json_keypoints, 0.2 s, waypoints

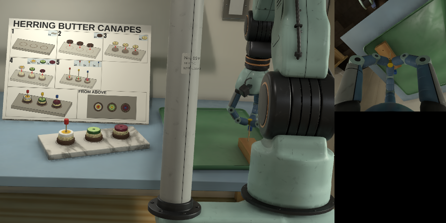R 365 -30 104, 0 0 -100, 86 50 0, 7, tips 0 -12 132, 11 6 132, -9 5 132. Base. Camera -916 326 604, 93 -11 -34, -9 -99 7
{"arm": {"points": [365.7, -29.7, 223.5, 353.8, -37.1, 103.6, 377.1, -23.5, 103.5], "thumb": [0.0, -11.9, 131.8], "index": [10.5, 6.2, 132.1], "middle": [-8.9, 5.0, 132.3]}, "base": [0.0, 0.0, 0.000]}

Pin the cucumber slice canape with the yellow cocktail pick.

{"arm": {"points": [378.5, 21.5, 229.6, 369.3, 16.0, 109.7, 386.5, 26.1, 109.6], "thumb": [0.0, -8.3, 129.1], "index": [4.2, 2.6, 127.7], "middle": [-1.8, 1.1, 127.3]}}
